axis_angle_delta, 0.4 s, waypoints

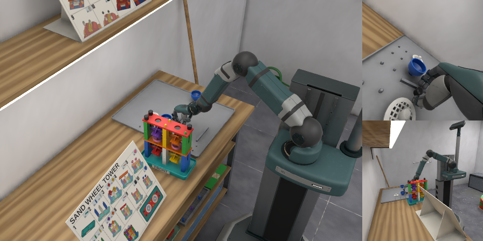R -89 -612 28, 0 -13 -99, -30 -95 12, 31, tips 15 24 124, 21 70 126, 4 69 125. Base. Camera 1207 85 1332, -66 -35 -66, -49 87 3

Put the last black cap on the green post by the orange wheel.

position: 0.0 0.0 0.0; gripper: 2.1; thumb: 0.0 0.4 0.1; index: 0.0 -0.7 0.0; middle: 0.0 -0.6 0.0
base: 0.0 0.0 0.0
